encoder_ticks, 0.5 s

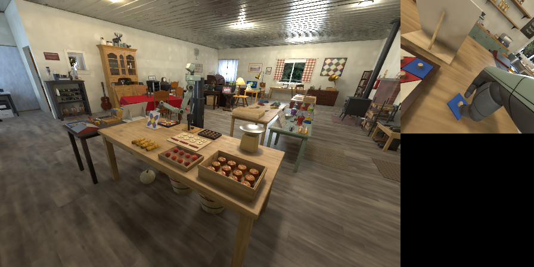R joints 38 16 105 17 -87 -24, 568 -291 47, 1 -1 -100, 99 -17 1, 10, tips 19 36 149, 21 77 150, 8 52 90, -14 48 80. Torso joints 598. Base. Camera 2026 1592 756, -76 -53 -38, -58 81 3
2486,2233,3240,2239,1056,1770,10,19,36,149,21,77,150,8,52,90,-14,48,80,598,0,0,2048

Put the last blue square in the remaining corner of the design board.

2484,2220,3215,2239,1093,1760,10,20,36,148,21,77,150,8,52,89,-14,49,79,598,0,0,2048
